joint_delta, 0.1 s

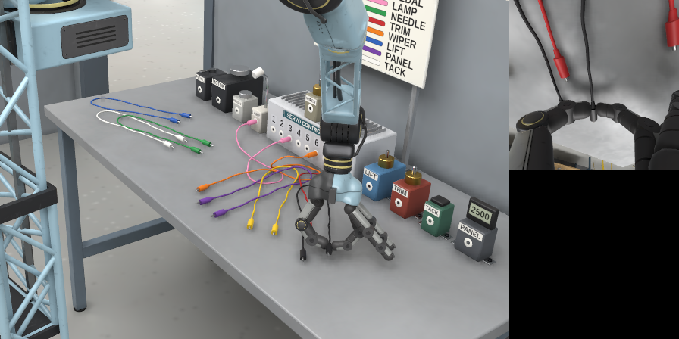R joints 68 84 37 100 -97 50 92, 481 -393 21, -17 -14 -98, 52 -85 4, 5, tips 0 -17 156, 30 126 155, 0 12 159, -30 126 156. Torso joints 805. Camera -596 -1159 866, 65 61 -45, 70 -72 4

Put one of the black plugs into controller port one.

R511449524549523517488495t500512494i500500500m500478486r500499500
